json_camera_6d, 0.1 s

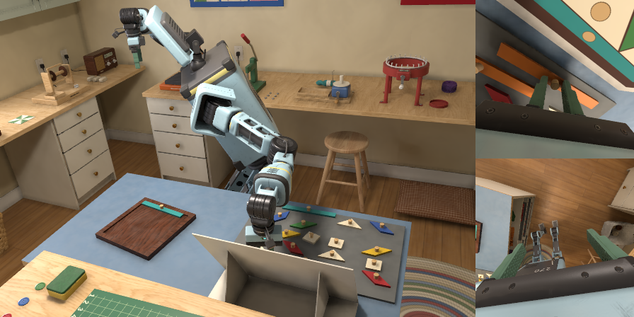R -461 -448 1983, 8 87 48, -11 -47 87, 110. L 88 323 1356, 8 88 48, -100 5 8, 26. Base. Camera 971, -8 -87 -48
{"right": {"position": [-0.461, -0.448, 1.983], "rotation": [-0.990, 0.125, -0.061, -0.113, -0.471, 0.875], "gripper": 0.110}, "left": {"position": [0.088, 0.323, 1.356], "rotation": [-0.042, 0.481, -0.876, -0.996, 0.050, 0.076], "gripper": 0.026}, "base": [0.000, 0.000, 0.000]}

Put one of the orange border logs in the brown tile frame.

{"right": {"position": [-0.461, -0.449, 1.983], "rotation": [-0.990, 0.125, -0.061, -0.113, -0.471, 0.875], "gripper": 0.110}, "left": {"position": [0.088, 0.323, 1.356], "rotation": [-0.042, 0.480, -0.876, -0.996, 0.050, 0.076], "gripper": 0.000}, "base": [0.000, 0.000, 0.000]}
